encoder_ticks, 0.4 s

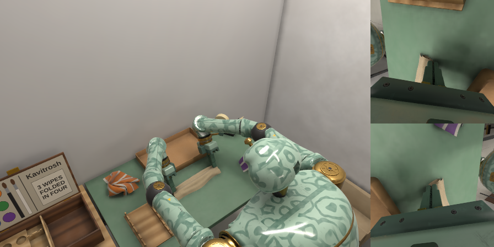R joints 102 9 -104 43 162 -129 -11, 576 -132 23, -49 1 -87, -87 0 49, 2. L joints 100 5 -99 39 160 -132 -7, 573 105 19, -50 -2 -87, 87 0 -50, 2. Torso joints 202. Base. Camera -163 510 1087, 64 -43 -64, -58 -81 -4
3213,2155,863,2536,3889,582,1928,2,3184,2109,923,2494,3866,547,1968,2,202,0,0,2048

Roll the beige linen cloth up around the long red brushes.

3199,2152,893,2524,3878,558,1944,0,3183,2106,924,2488,3866,544,1967,0,201,0,0,2048
